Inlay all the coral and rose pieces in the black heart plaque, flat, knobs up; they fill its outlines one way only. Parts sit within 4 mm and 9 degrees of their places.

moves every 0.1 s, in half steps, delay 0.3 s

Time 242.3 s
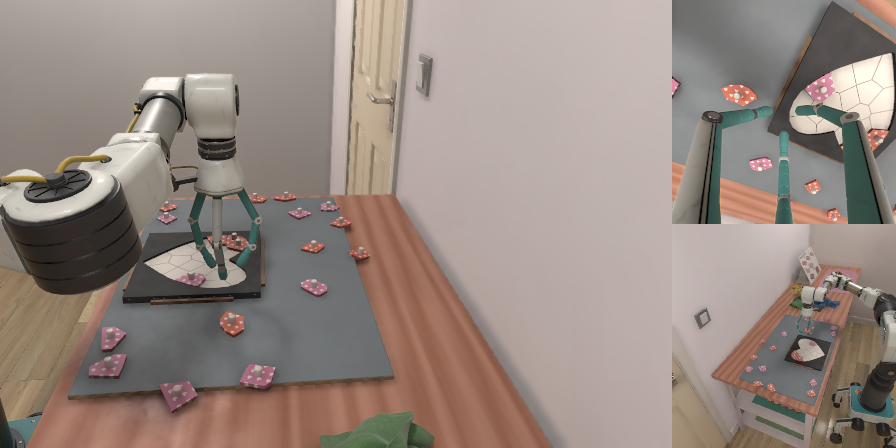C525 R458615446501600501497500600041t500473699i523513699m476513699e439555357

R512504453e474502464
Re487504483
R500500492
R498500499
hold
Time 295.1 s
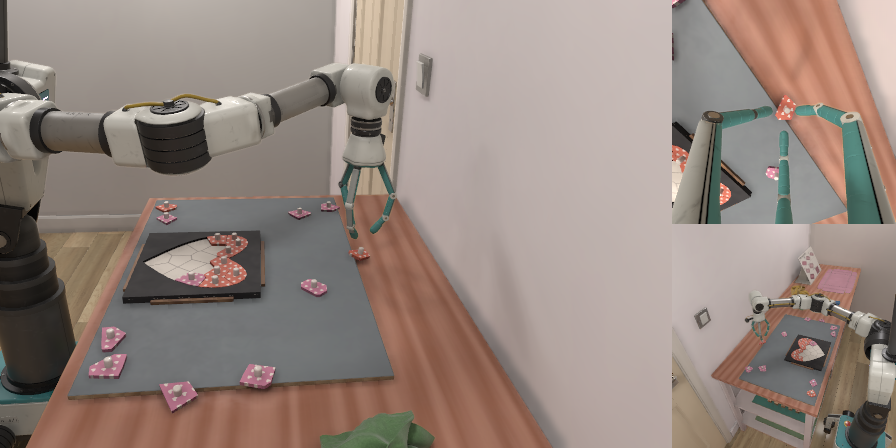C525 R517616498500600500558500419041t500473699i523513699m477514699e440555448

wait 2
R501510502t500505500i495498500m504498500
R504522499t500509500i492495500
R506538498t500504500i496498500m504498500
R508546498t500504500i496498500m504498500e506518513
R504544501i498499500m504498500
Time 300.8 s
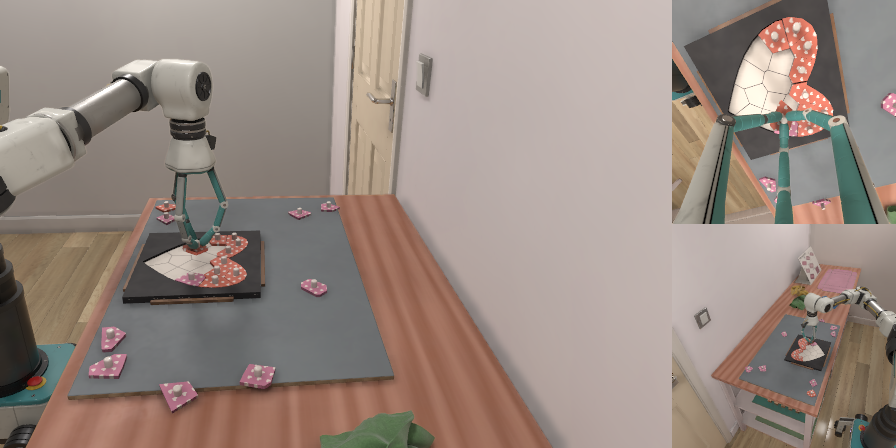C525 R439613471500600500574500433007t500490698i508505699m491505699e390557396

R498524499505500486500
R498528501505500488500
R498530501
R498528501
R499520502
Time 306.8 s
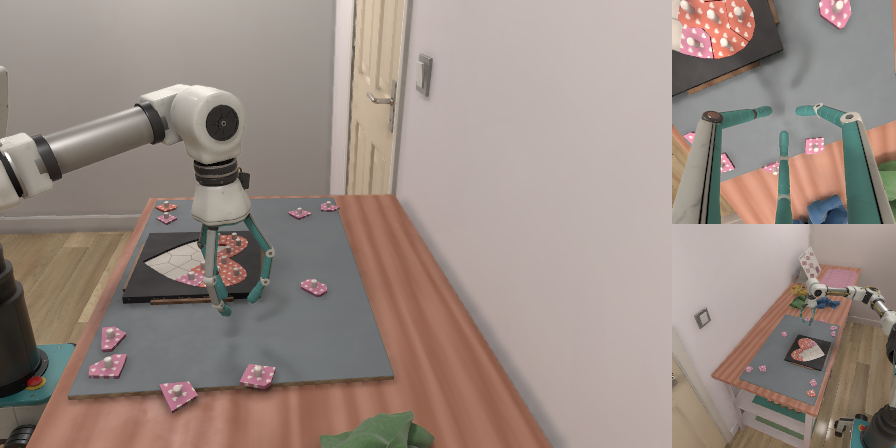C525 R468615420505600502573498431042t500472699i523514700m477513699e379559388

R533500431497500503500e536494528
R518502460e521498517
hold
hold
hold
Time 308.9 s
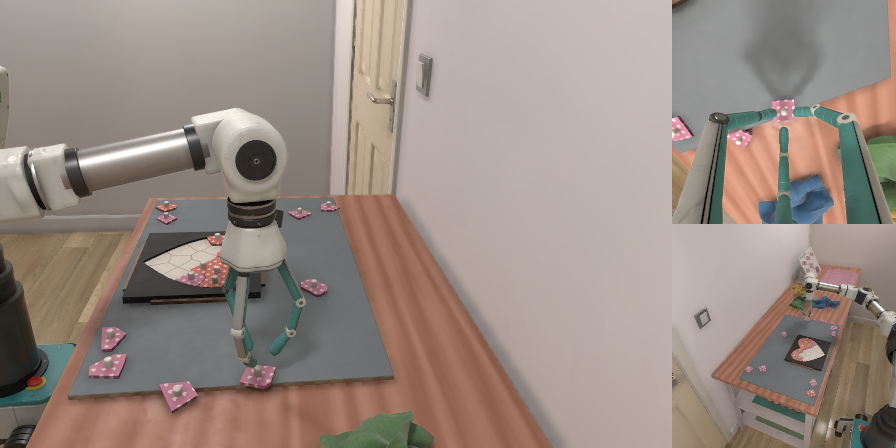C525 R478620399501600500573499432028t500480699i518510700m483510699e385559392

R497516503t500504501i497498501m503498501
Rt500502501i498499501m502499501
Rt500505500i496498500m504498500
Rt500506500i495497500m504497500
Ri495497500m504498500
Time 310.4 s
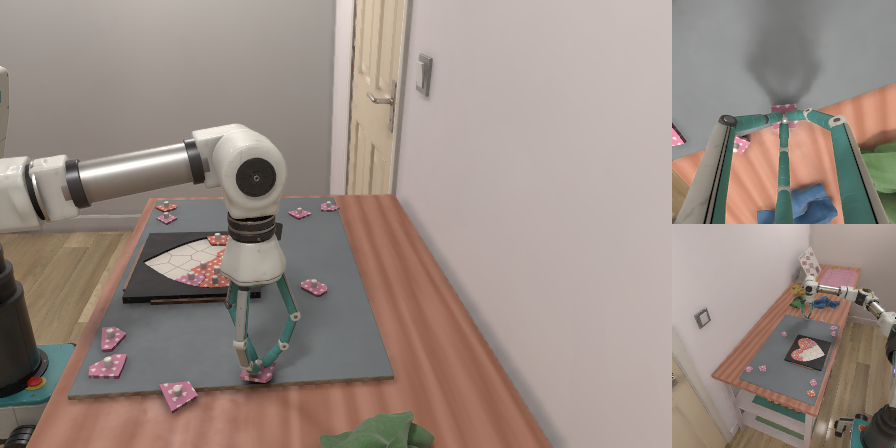C525 R477621400500600500574500433007t500492699i509505699m491505699e385560392

R421480608500448500500t500508497i489494495e464494474
R418490613500446500500m512493495
R417496615501444502500t500509497i488493495m513492495
R415496616501444502500
R415498616502444501500
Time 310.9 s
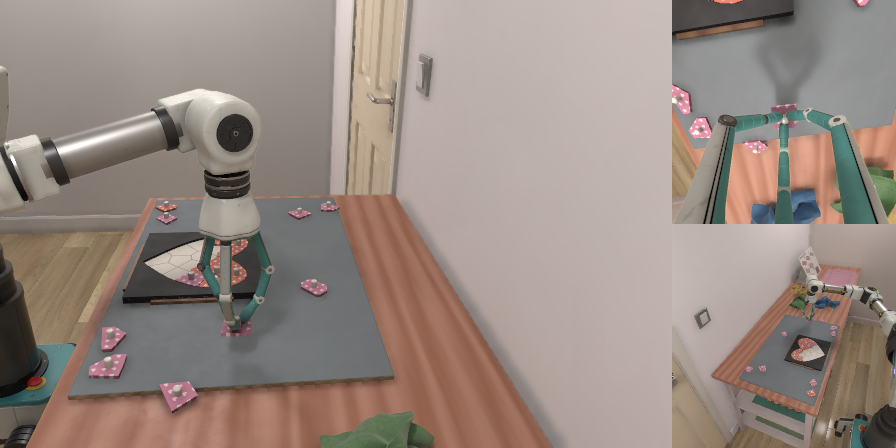C525 R465615417501600500590499457007t500492698i509505699m491505699e378558387

R415496618502444501500
R417498617502444501500
R417498617501446502500e507496504
R417498615500446500500
R416500613500446500500
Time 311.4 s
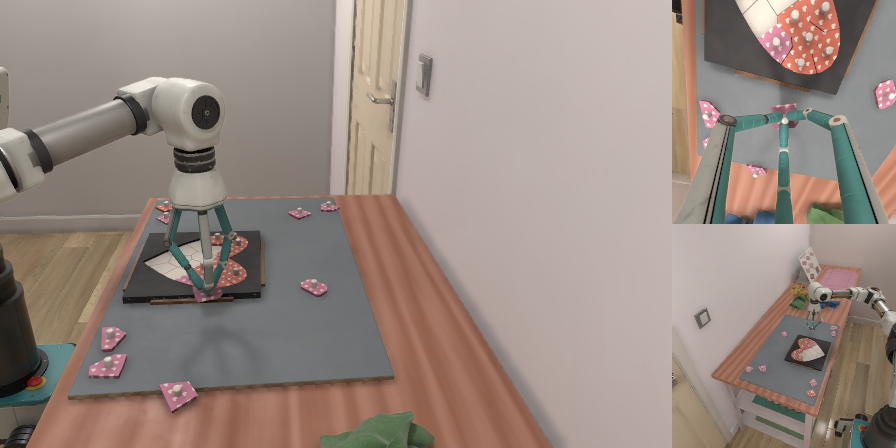C525 R448615440501600500600499494007t500492699i509505699m491505699e376559385

R421504608500448500500
R433514590501456502500
R448522570502466501500
R466526544502478501500i487494495
R482526525
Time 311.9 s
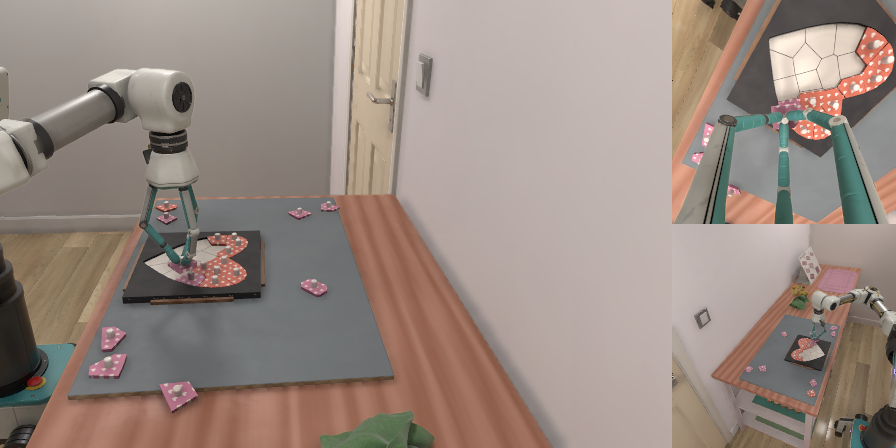C525 R433616462501600500595499530007t500492699i509505699m491505699e380558388

R490520511
R497514505
hold
hold
hold
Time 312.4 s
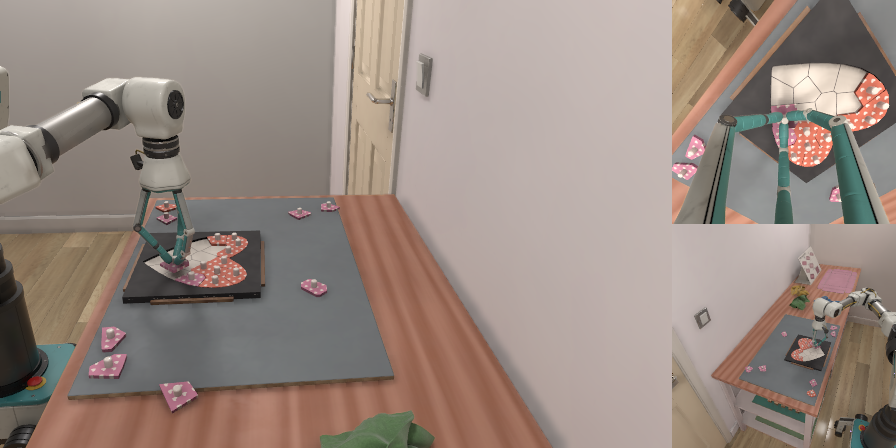C525 R429620467500600501592499539007t500492699i509505699m491505699e381560389

hold
Rm514493494
hold
hold
R498498501
hold
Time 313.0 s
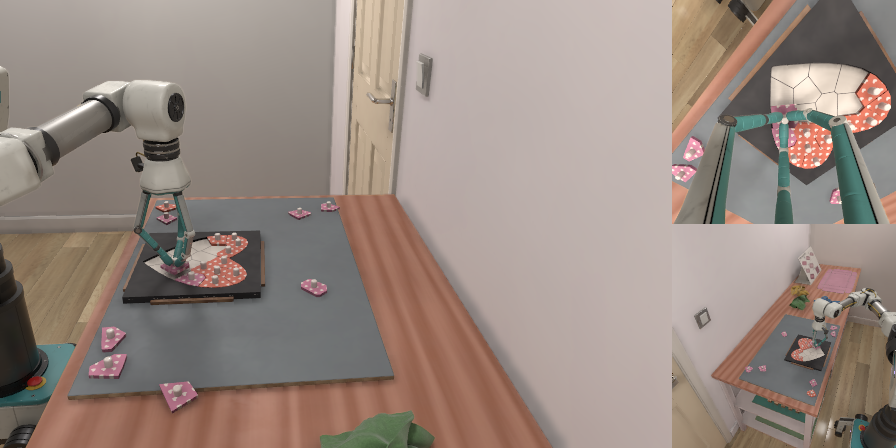C525 R429621467500600501592499539007t500492698i509505699m491505699e381561389

hold
R494500502497502497500
R493504504495502495500
R493508504
R497510503497500497500
R499510496
R502506491
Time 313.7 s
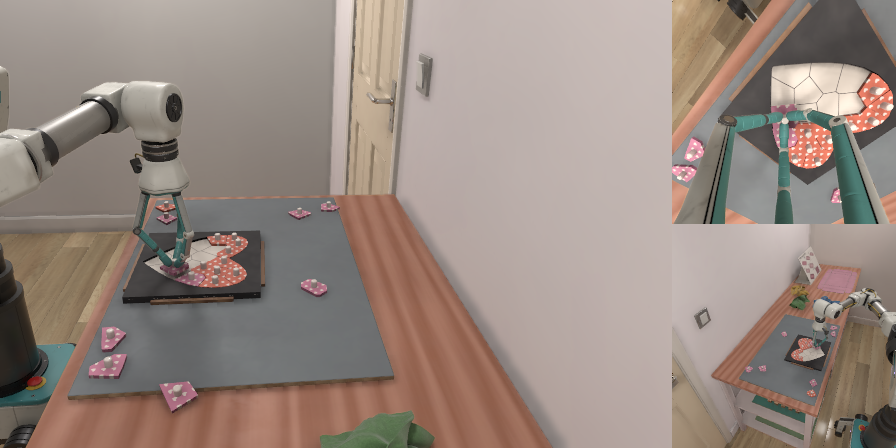C525 R428622467502600499592498538007t500492698i509505699m491505699e382561389

R502504491
hold
R499500498
hold
hold
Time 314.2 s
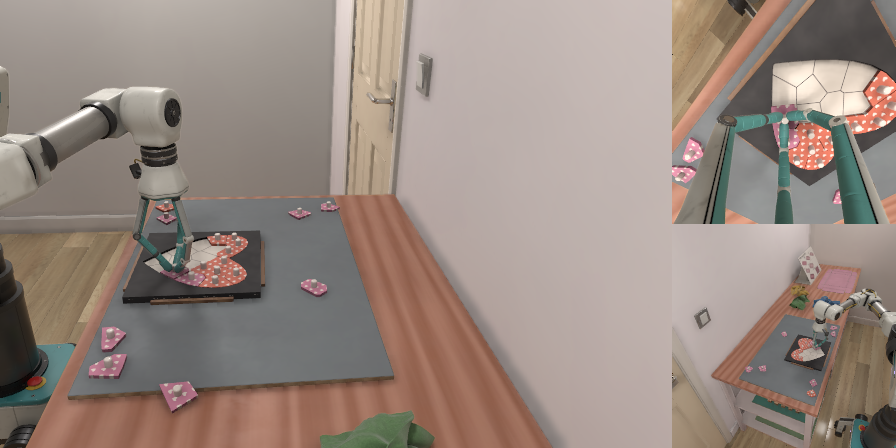C525 R429624466503600499592498538007t500492698i509505699m491505699e381562388

R498500501t500504499i494497498m507496497
Rt500499500i499500500m500499500
R498498501i501500500m499500500
R498494501t500498500i501501500m499501500
R499488502t500498500i502501500m498501500
R497480503t500500499i499500500m501500500
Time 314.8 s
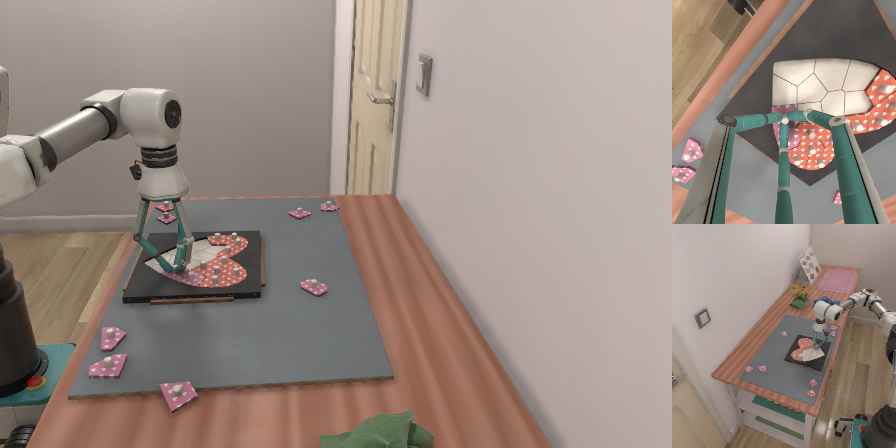C525 R429624466503600499592498538009t500491699i510506699m490506699e380562388

R496464507t500494500i504502500m496503500
R494452516t500488501i509505500m491505500
R484450541t500485501i512507500m488507500e527478522
R473458571e542478532
R463472601501500502500t500495500i504502500
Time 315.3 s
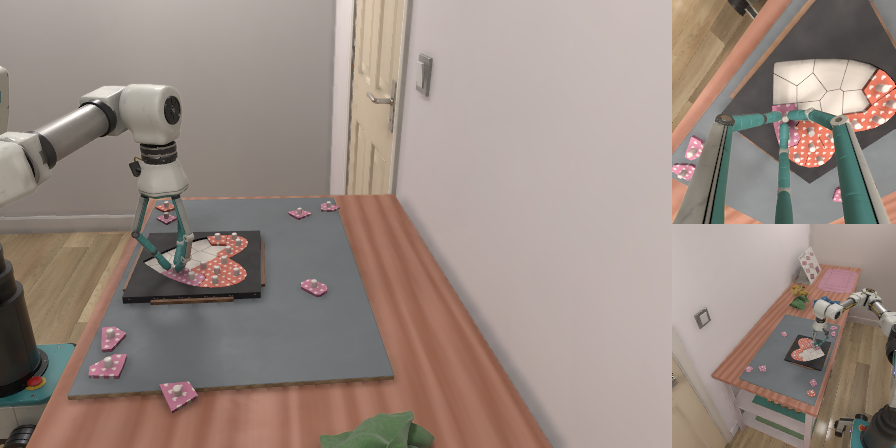C525 R429621466503600499592498538017t500486698i513508699m487508699e381560389

R456486621
R452494631
R451496635501500502500
R451496635e577490595
R449498636
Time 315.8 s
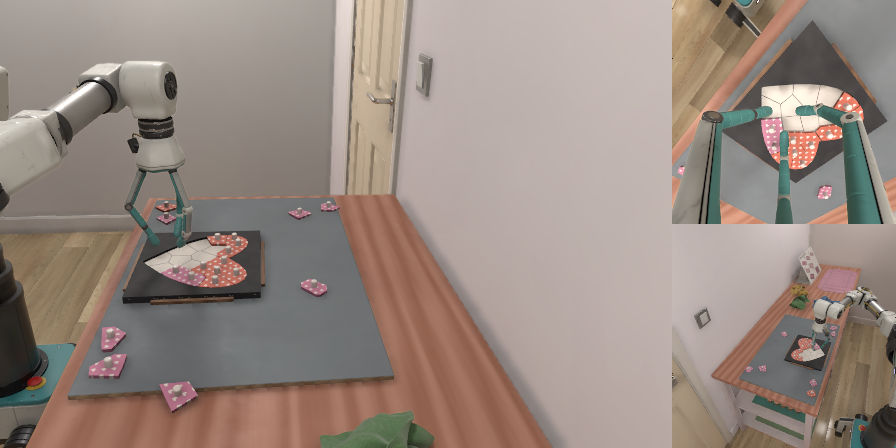C525 R423615482502600499592498538041t500473699i523514699m477514699e394557400

R449498636502500501500
R449498636
R452498633
R455500626502500501500
R461502603
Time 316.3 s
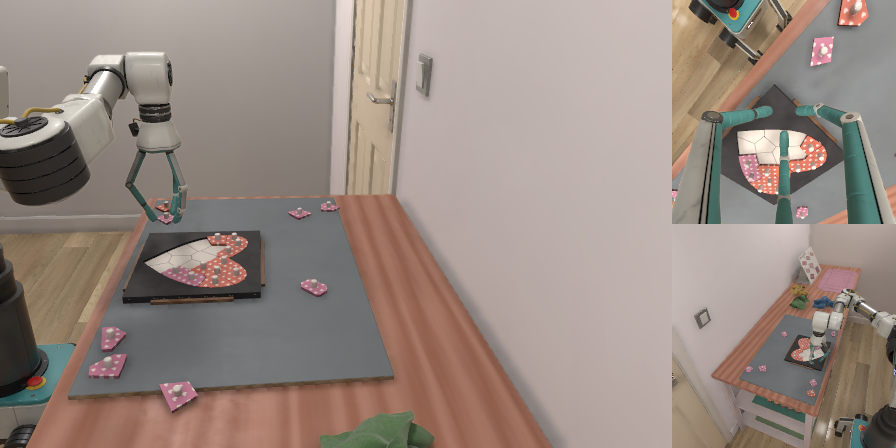C525 R413615509501600499592499538041t500473699i523514699m477514699e409555422

R471502576
R481504546
hold
R494502510
hold
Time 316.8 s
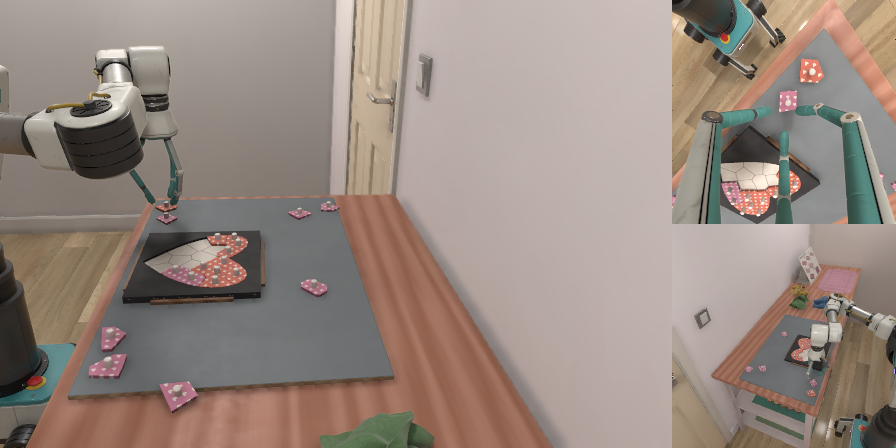C525 R406615530501600499592500538041t500473699i523514699m477514699e416555441

hold
hold
R498510501t500502500i498499500m502499500
R498520501t500508500i496498500m507496500
R498534499501500502500t500509500m504497500
R498542499t500504500i496498500m504497500
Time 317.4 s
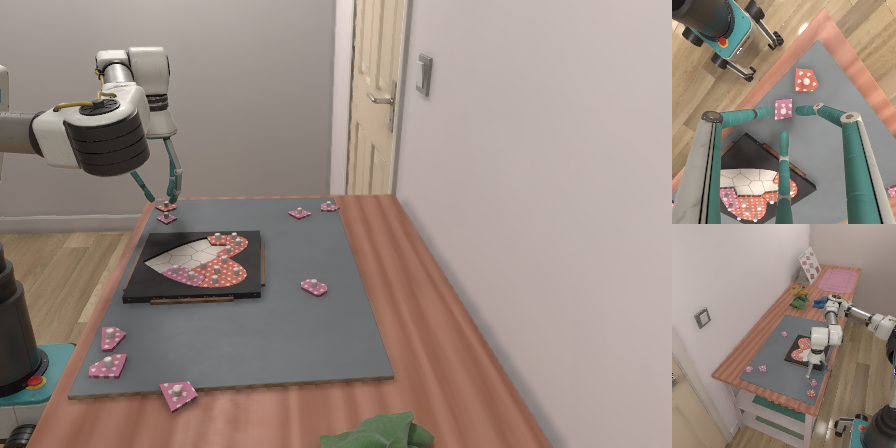C525 R405616532501600500592499538041t500473699i523513699m477514699e417555442

R498542499t500503500i496498500m503498500e498524492
R498538501t500504500i496497500m504498500
R499526502i496497500m504498500
R497518503t500504500i496498500m504498500
Rt500504500i496498500m504498500
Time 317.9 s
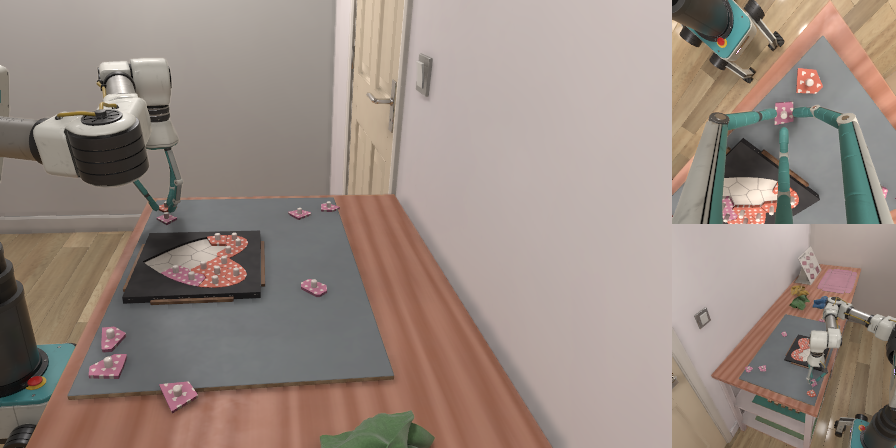C525 R405623531500600500592500538025t500482699i517510699m484509699e417560441

Rt500504500i496498500m504498500
Rt500504500i496498500m504498500
Rt500503500i496498500m504498500
Ri498498499m502498499
Rt500505498i493496497m507495497
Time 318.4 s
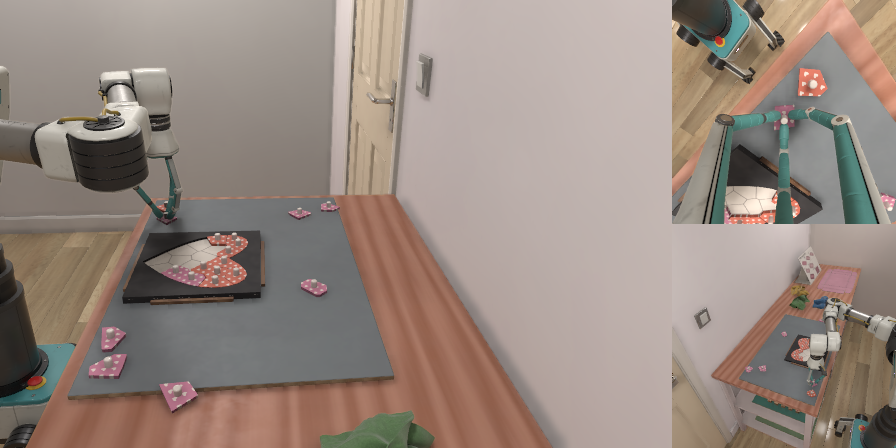C525 R405626532500600500592500538010t500489699i511506699m490506699e417561441

Rt500507497i491495496m510494496
R498490501t500508497i490495496m510494496
R500480500i491495497
R504458493499492498500
R509442479500482500500
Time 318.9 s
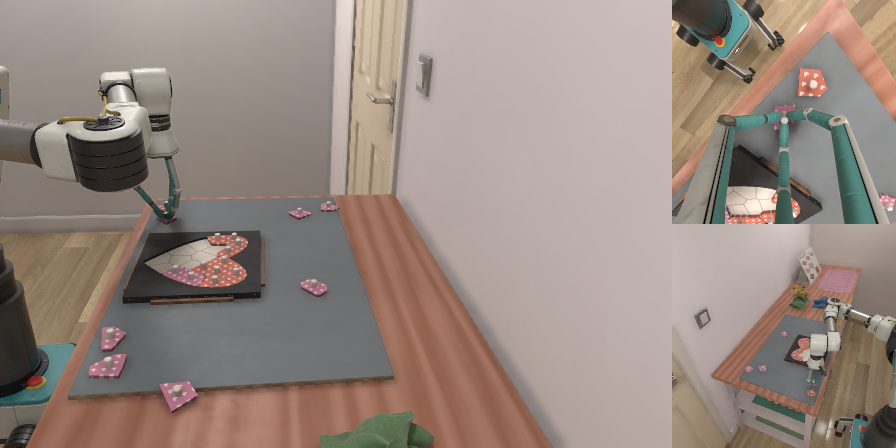C525 R405626532500600500592500538007t500491699i509505699m491505699e417561441

R524440450498456501500
R539448421498432501500
R553468397498412501500
R560482383500402500500
R562492376500396500500t500508497i489493495m512493495
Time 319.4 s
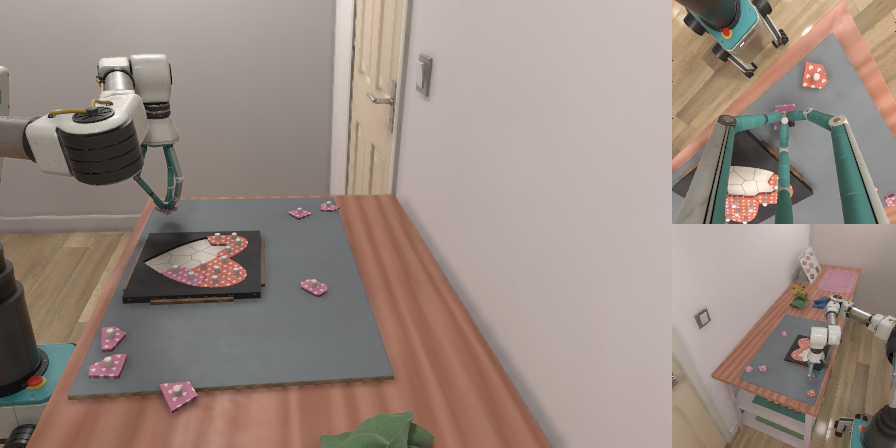C525 R409617525500600500583500555007t500491699i509505699m491505699e415557435

R562496374500392500500t500510497i488493495m513492495
R564496375498390501500i487492495m514492495e436512399
R562498376498390499500e435508410
R563500378498392499500m514492494
R558504383498398501500t500510496
